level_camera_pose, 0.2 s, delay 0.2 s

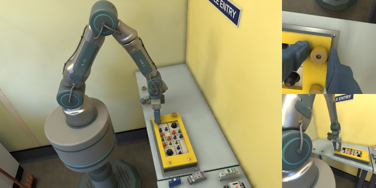R -8 912 827, 0 100 0, 2 0 100, 38. Base. Camera 973, -7 67 74, 99 11 0
R498728457500600500502500600038 B500500500

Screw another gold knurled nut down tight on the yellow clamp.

R494728455500600500417500556038
